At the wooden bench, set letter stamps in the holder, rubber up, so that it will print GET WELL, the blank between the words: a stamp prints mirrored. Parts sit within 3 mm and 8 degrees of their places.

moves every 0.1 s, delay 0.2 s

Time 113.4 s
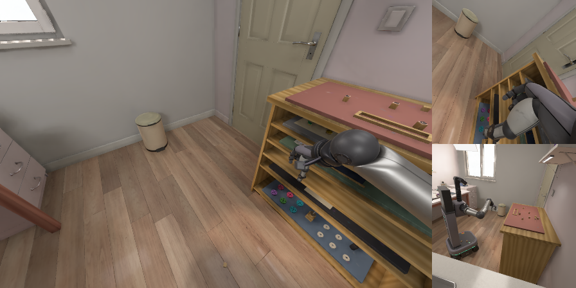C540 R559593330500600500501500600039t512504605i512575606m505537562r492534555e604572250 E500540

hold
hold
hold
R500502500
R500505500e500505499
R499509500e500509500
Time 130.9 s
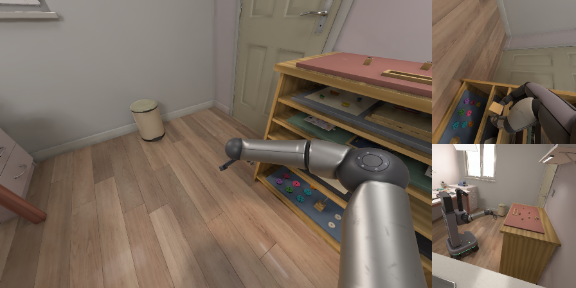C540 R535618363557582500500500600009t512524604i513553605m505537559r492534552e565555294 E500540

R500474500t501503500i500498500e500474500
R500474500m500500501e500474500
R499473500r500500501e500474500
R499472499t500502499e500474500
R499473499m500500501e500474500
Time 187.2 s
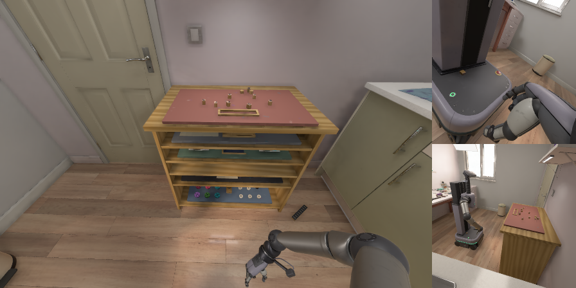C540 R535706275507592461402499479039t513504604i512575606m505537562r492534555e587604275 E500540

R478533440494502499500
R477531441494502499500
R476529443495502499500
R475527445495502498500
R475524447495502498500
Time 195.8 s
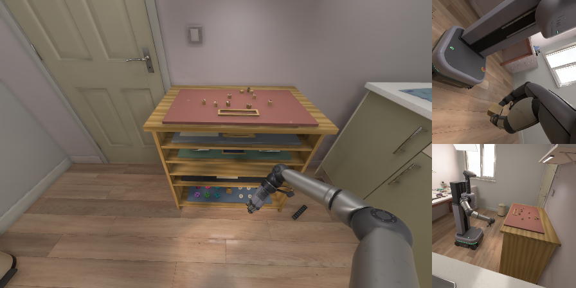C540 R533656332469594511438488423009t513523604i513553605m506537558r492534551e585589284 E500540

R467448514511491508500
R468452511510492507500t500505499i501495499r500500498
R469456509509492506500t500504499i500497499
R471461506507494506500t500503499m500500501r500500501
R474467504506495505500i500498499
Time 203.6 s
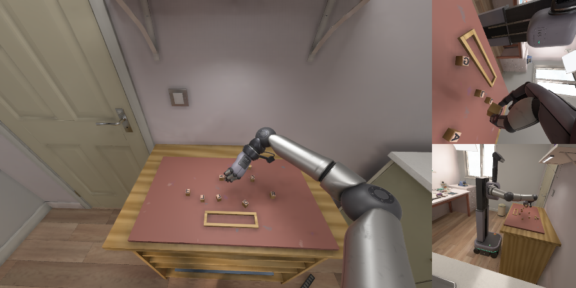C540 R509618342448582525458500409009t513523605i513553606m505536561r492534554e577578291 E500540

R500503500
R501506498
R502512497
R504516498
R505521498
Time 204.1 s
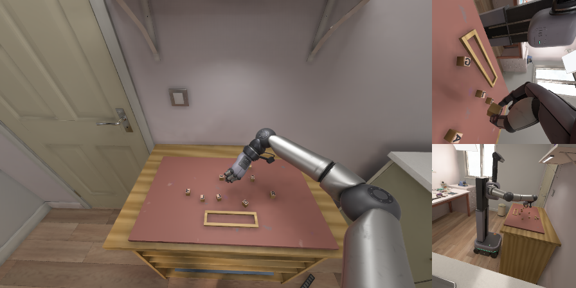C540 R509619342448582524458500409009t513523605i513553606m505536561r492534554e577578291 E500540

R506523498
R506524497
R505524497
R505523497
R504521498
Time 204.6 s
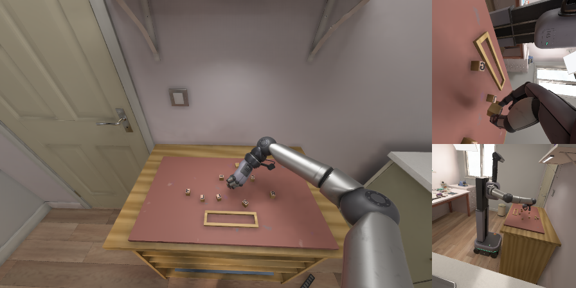C540 R512629341448582524458500409009t513523605i513553606m505536561r492534554e578581290 E500540

R504517498
R503512498
R501509498
R500508499
R501506499
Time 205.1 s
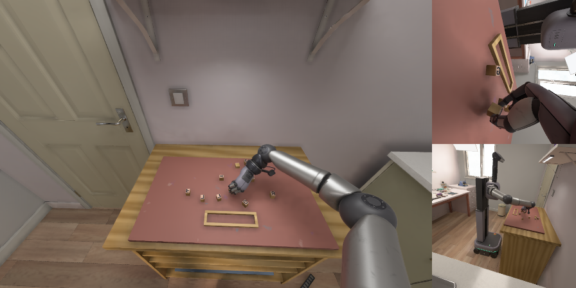C540 R514637341448582524458500409009t513523605i513553606m505536561r492534554e579584290 E500540

R502504498
R503502497
R503502497
hold
hold
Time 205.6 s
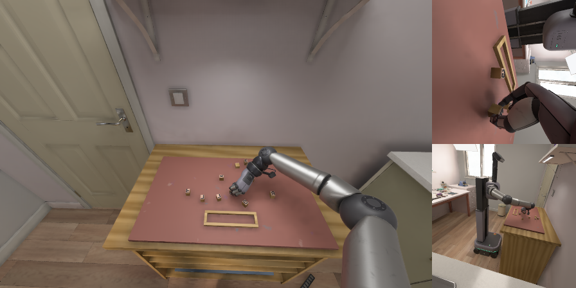C540 R515639340448582524458500409009t513523605i513553606m505536561r492534554e579585289 E500540

R500501499
hold
hold
hold
Rt500501500i500499500
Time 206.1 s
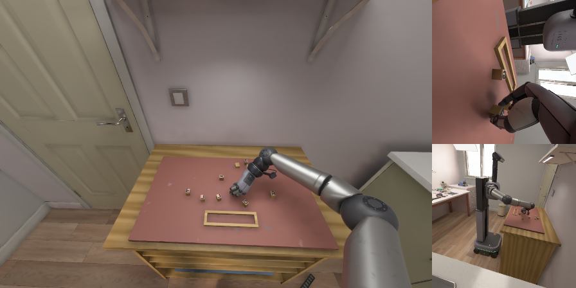C540 R515639340448582524458500409009t512523605i513553606m505536561r492534554e580585289 E500540

Rt501500500i500499500
Rt500498500i500501500
R499499499t501497500i500503500
R499495500t500496500i500504500
R499490500t501493500i500509500
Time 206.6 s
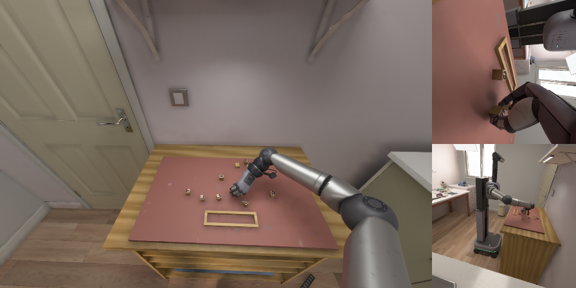C540 R516639340448582524458500409011t512522605i513554606m505537561r492534554e580585289 E500540

R499485500499499499500t501486499i500516499r500500501
R498481499499500497500t501485499i500517499m500500501
R497481500497500493500
R496482500495500488500t500494500e490489508
R496487501492500483500
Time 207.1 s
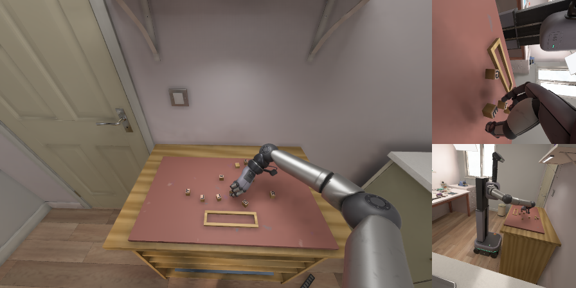C540 R515635340449583523458500409034t513507604i513571605m505537562r492534555e580584289 E500540

R495491501491500480500
R494496502490500478500
R494497502490500477500
R494498502490500477500
R495498501491500479500
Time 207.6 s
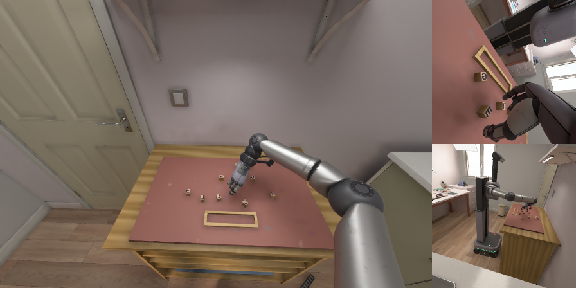C540 R515631340472595512458500409039t513504604i513574605m505537562r492534555e572579295 E500540

R495498500492500483500
R496499500494500487500
R497499500497500492500
hold
hold
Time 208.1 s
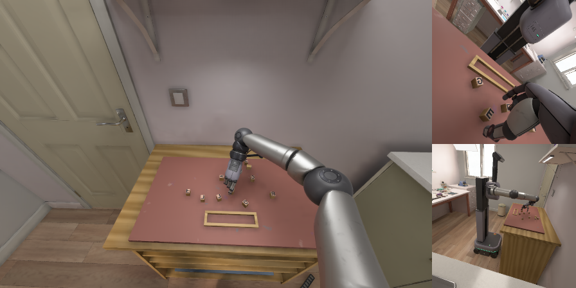C540 R514631341498600500458499409039t513504604i513574605m505537562r492534555e559575301 E500540

hold
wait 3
R499500498
hold
hold
hold
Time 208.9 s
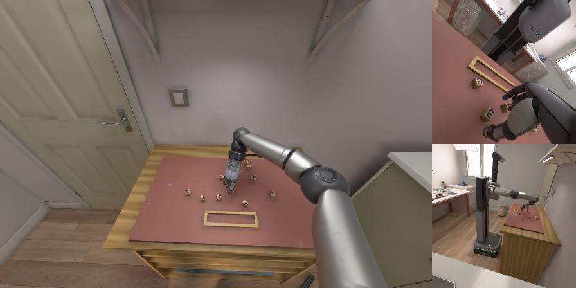C540 R514631341500600500458500409039t513504604i513574605m505537562r492534555e558575301 E500540

R499494499
R500488499
R500480499500501500500
R502476499500503500500
R506475498500509500500
R511478498500515500500
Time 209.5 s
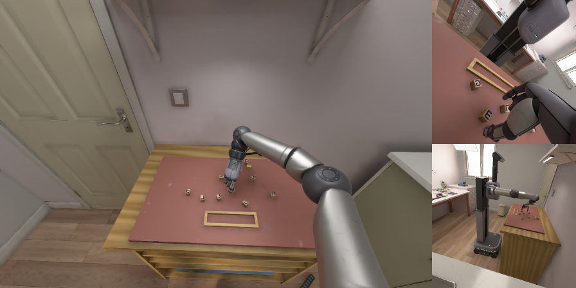C540 R514628341500600500458500409039t513504604i513574605m505537562r492534555e558574301 E500540

R516485497500522500500e529495487
R520491497500527500500e535499483
R524496497500532500500
R526498497500536500500
R528499496500539500500
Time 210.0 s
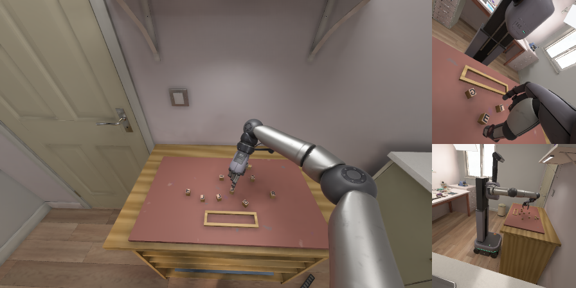C540 R519620340500600500438500422039t513504604i513574605m505537562r492534555e567570297 E500540

R530499496500542500500
R531499496500543500500
R531499496500543500500
R531499496500542501500
R530499496500541501500e531506459
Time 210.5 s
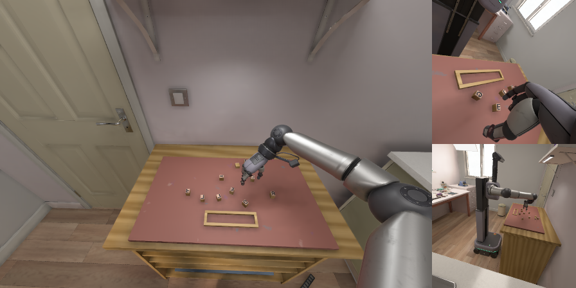C540 R531620339500600500405501468039t513504604i513574605m505537562r492534555e585569284 E500540

R528499497500539500500
R526499497500537500500
R523499497500533500500
R520499497500528500500
R515499498500521500500
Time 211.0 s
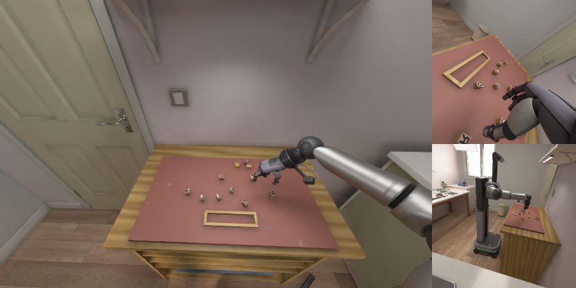C540 R544620338500600500403500526039t513504604i513574605m505537562r492534555e597570267 E500540

R510499499500515500500
R505499499500509500500
R502499500
hold
hold
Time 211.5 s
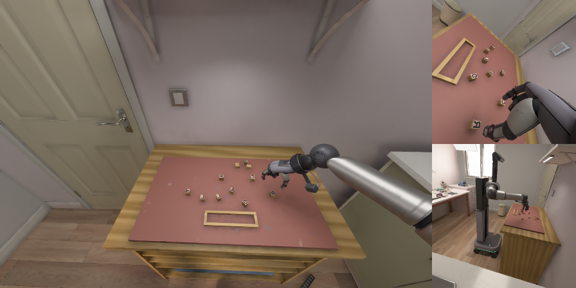C540 R551620337500600500416500554039t513504604i513574605m505537562r492534555e601571259 E500540

hold
Ri500501500
Rt500497501i502505501m500501510
Rt500492500i504509500m499511528
Rt500488499i505510500m499537540
Rt500489498i505509499m500549532
Ri504506499m501541516
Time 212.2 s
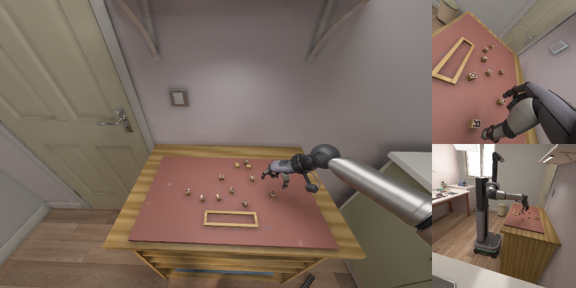C540 R551620337500600500417500555049t513499605i515581606m504540581r492534555e601571259 E500540

Rm501524502
hold
hold
hold
hold
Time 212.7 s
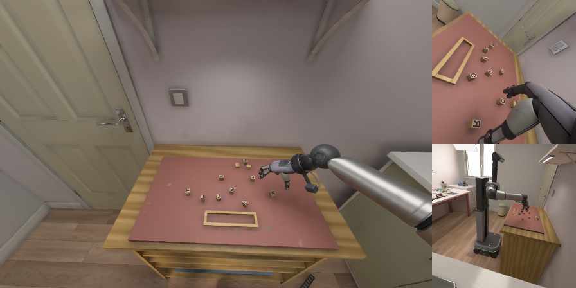C540 R551620337500600500417500555081t513490603i520589604m505589605r492534555e601571259 E500540

hold
B499496496
B499486488
B498473478
B498461468
B496451460
B495444454
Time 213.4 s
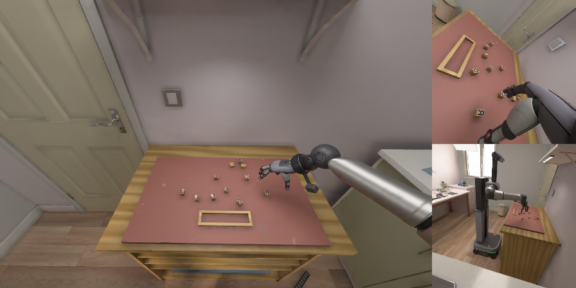C540 R552620337501600500417500555081t513490603i520589604m505590605r492534555e603571259 E500540

B495440450
B495438448
B494438448
B494442451
R498499498500500500500 B495448456
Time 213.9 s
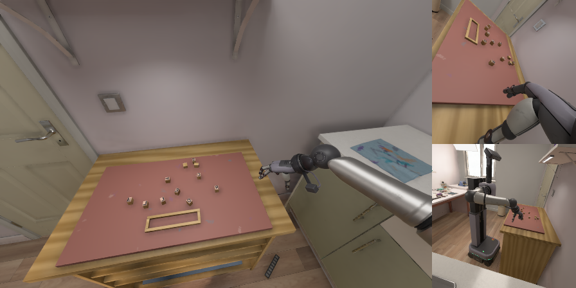C540 R551620337500600500417500555081t513490603i520589604m505590605r492534555e601571259 E500540

B497456464
B498467472
B499479482
B499491492
hold
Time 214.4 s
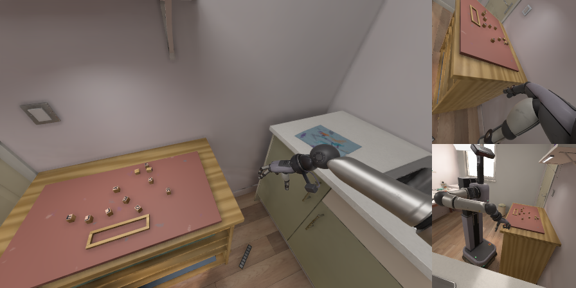C540 R550620337499600500417499555081t513489603i520589604m505590605r492534555e600571259 E500540

hold
hold
hold
hold
hold
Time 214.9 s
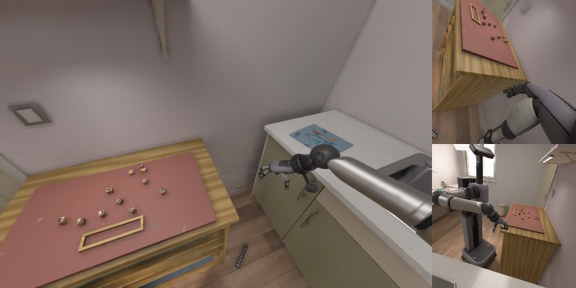C540 R551620337500600500417500555081t513489603i520589604m505590605r492534555e602571259 E500540

hold
hold
hold
hold
hold
hold
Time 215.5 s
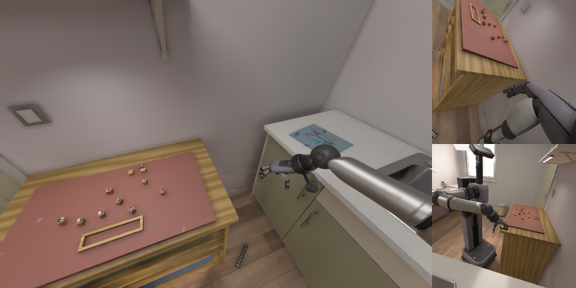C540 R551620337500600500417500555081t513489603i520589604m505590605r492534555e601571259 E500540

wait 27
R499500500
R499502500
R499506499e500507500
R499511499e500513499
R499517499e500519499
R499521500e500523500
R499525500e500527500
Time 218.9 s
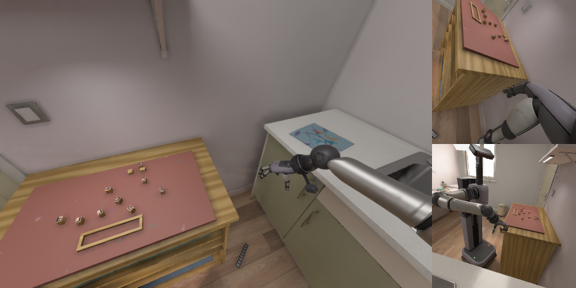C540 R551620337500600500417500555081t513489603i520589604m505590605r492534555e601570259 E500540

R499529500e500529500
R499533499e500531500
R500534499e500531500
R499533499e500530500
R499531500e500530500
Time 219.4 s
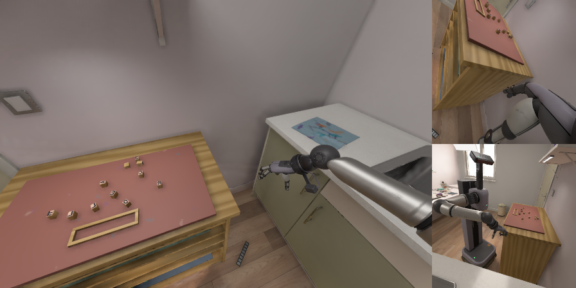C540 R551621337500600500417500555081t513489603i520589604m505590605r492534555e601570259 E500540

R499529500e500530500
R499528500e500530500
R499528500e500529500
R499528500e500529500
R499529500e500529500
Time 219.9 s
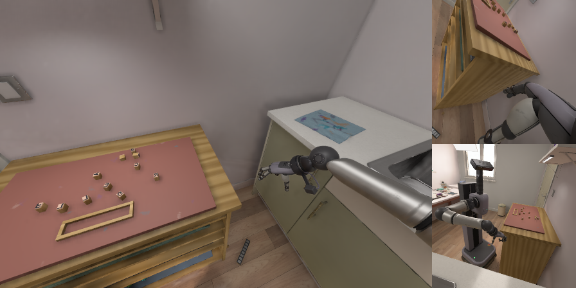C540 R551621337500600500417500555081t513489603i520589604m505590605r492534555e601570259 E500540

R499529499e500529500
R499527499e500529499
R499527499e500529499
R499527500e500529500
R500528500e500529500
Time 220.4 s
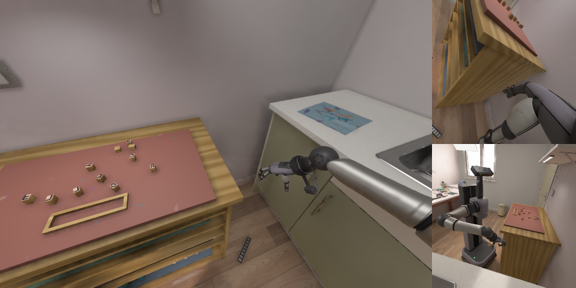C540 R551622337500600500417500555081t513489603i520589604m505590605r492534555e601570259 E500540

R500528500e500529500
R499528500e500529500
R499528499e500529500
R499529500e500529500
R499528500e500529500
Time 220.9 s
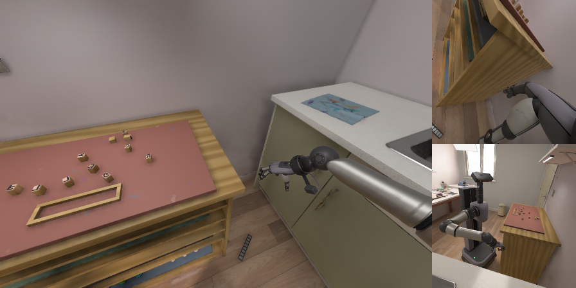C540 R551621337500600500417500555081t513489603i520589604m505590605r492534555e601570259 E500540

R499529500e500529500
R499528499e500529500
R499528499e500529499
R500528500e500529499
R500528500e500529500
